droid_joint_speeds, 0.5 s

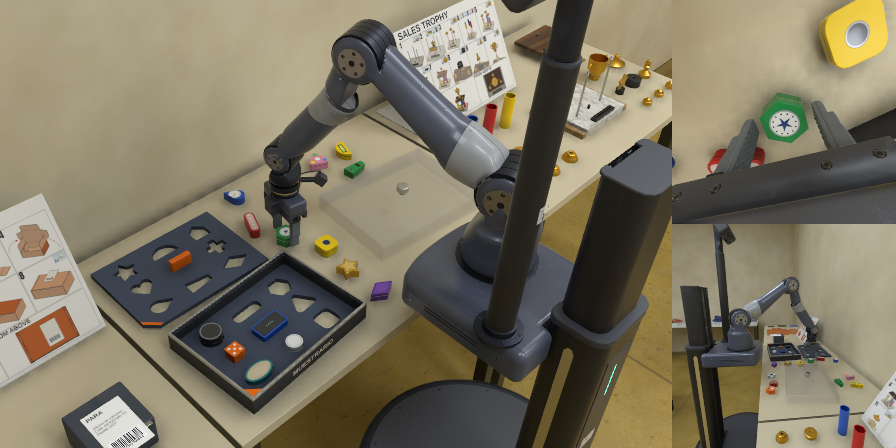R joints -18 64 80 0 36 -63, 528 148 27, 0 0 -100, -99 16 0, 63. Torso joints 556. Base. Camera -524 1036 1232, 54 -54 -65, -69 -72 2

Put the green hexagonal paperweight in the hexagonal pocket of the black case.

[0.00, 0.01, -0.01, 0.00, 0.00, 0.00, 0.79, 0.000, 0.000, 0.000, 0.000]
